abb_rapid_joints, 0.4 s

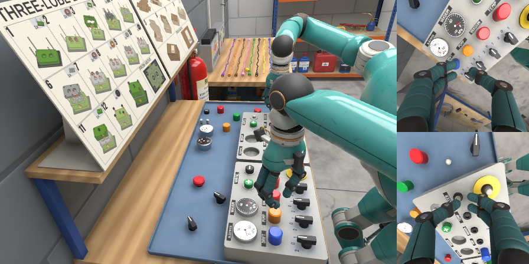R joints 114 76 -70 129 -78 89 101, 397 -169 919, 3 0 -100, -94 35 -3, 12, tips 0 -13 143, 12 16 147, -12 16 147. L joints 127 103 -83 119 -69 95 -97, 409 339 988, 0 0 -100, -79 -62 0, 21, tips 0 20 145, 12 -18 147, -12 -19 147. Torso joints 381. Base. Camera 460 786 1435, 20 -82 -54, -98 -19 -8
T_ROB_R: MoveAbsJ [113.9,75.7,-70.1,129.4,-77.7,89.3,100.6], vmax, fine, tool0;
T_ROB_R: g_MoveTo 11.7;
T_ROB_R: Set_thumb [0.0,-12.7,142.8];
T_ROB_R: Set_index [11.5,16.2,147.0];
T_ROB_R: Set_middle [-11.5,16.1,146.5];
T_ROB_L: MoveAbsJ [127.4,102.9,-82.7,119.5,-68.5,95.2,-96.9], vmax, fine, tool0;
T_ROB_L: g_MoveTo 21.1;
T_ROB_L: Set_thumb [0.0,19.7,145.4];
T_ROB_L: Set_index [11.5,-18.3,146.5];
T_ROB_L: Set_middle [-11.5,-18.6,146.6];
Set_torso [380.6];
Set_base [0.0,0.0,0.0];

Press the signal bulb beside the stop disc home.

T_ROB_R: MoveAbsJ [115.6,77.8,-70.4,130.0,-74.1,89.7,99.3], vmax, fine, tool0;
T_ROB_R: g_MoveTo 26.6;
T_ROB_R: Set_thumb [0.0,-26.5,148.7];
T_ROB_R: Set_index [11.5,18.2,147.0];
T_ROB_R: Set_middle [-11.5,18.1,146.5];
T_ROB_L: MoveAbsJ [127.6,103.0,-82.5,119.5,-68.4,95.5,-96.8], vmax, fine, tool0;
T_ROB_L: g_MoveTo 21.2;
T_ROB_L: Set_thumb [0.0,19.3,145.7];
T_ROB_L: Set_index [11.5,-18.6,146.9];
T_ROB_L: Set_middle [-11.5,-18.4,147.0];
